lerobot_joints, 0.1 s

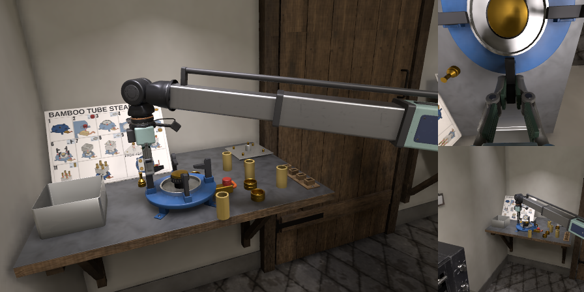R joints 32 97 250 249 0 -97 148, 856 -503 119, 0 0 -100, 0 100 0, 12. Torso joints 537. Base. Camera 891 293 430, -29 -90 -31, -95 32 -5
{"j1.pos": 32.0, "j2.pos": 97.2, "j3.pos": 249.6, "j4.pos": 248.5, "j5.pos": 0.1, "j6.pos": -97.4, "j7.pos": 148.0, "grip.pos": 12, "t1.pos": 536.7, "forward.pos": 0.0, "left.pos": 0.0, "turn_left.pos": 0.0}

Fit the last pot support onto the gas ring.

{"j1.pos": 32.0, "j2.pos": 96.5, "j3.pos": 248.9, "j4.pos": 247.8, "j5.pos": 0.1, "j6.pos": -96.6, "j7.pos": 148.0, "grip.pos": 0, "t1.pos": 536.8, "forward.pos": -0.1, "left.pos": 0.0, "turn_left.pos": 0.0}
